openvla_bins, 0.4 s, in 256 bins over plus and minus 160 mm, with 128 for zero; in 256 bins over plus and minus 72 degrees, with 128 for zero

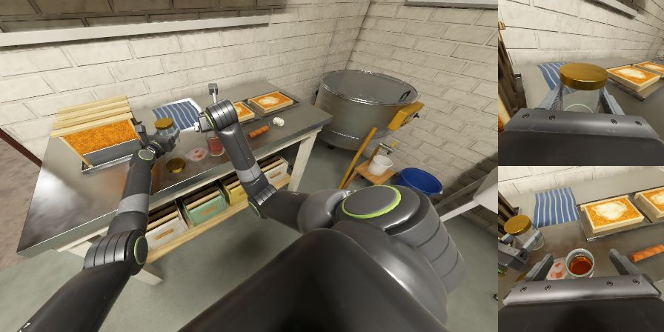R -132 -151 623, -30 -10 95, 93 -28 26, 110. L -347 -150 713, 3 -65 76, 100 2 -3, 71. Camera 479, 0 -69 -73

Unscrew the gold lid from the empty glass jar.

128 128 129 128 128 128 255 126 129 131 128 128 127 142
